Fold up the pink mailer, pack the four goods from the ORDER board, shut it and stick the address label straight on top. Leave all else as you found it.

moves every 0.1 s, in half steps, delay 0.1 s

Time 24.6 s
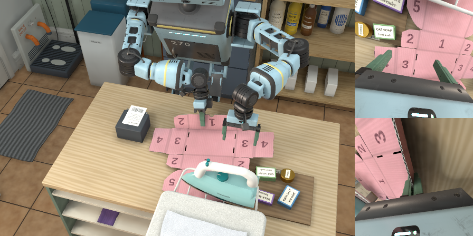C547 R518832547505593464524534591003e440774586 L549810502497599486404501527110e606752563

R535512573502508505500
R536512570502506505500
R535516567504504506500
R532520565503502508500
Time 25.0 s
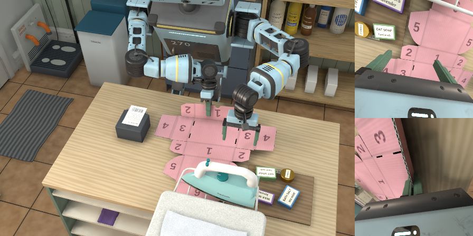C547 R525834563499594465530534589003e448776586 L549810502497599486404501527110e606752563

R519520559503498508500
R509520557503498508500e524520505
R498518552503498508500e515526505
R493514543502498505500e506528505
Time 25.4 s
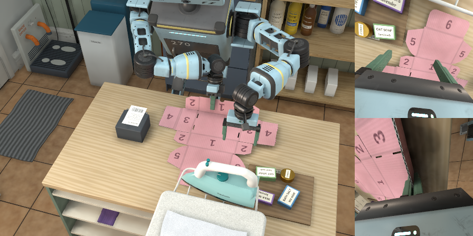C547 R529838577493594467528534590003e456779587 L549810502497599486404501527110e606752563

R495508524e501520503
Re499512502
hold
hold
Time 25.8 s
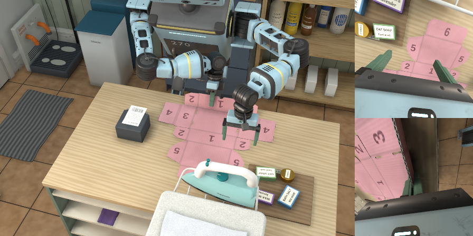C547 R529839582491594466526535590003e457783587 L549810502497599486404501527110e606752563

hold
Re498520504
R499506502e497536507
Re498540510
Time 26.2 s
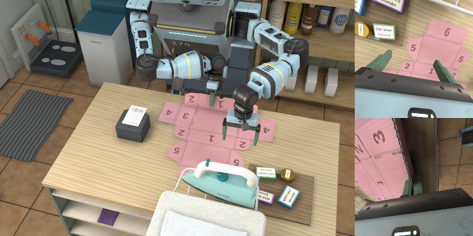C547 R529839583491594466526535590003e457784588 L549810502497599486404501527110e606752563

R500504500502500501533 L500500500500500500490
R500500500
R501484503500500500500 L500500500
R505454513
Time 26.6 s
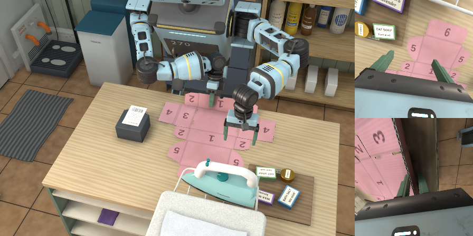C547 R529839583490594466526535590028e457789589 L549810502497599486404501527100e606752563

R503436521e506484496 L491500505
R492434523500498500500e501472494 L473504516502500501500
R477448516501490503500e483460490 L459508523503500499500
R462472507502478505500e461452489 L455508526503500497500
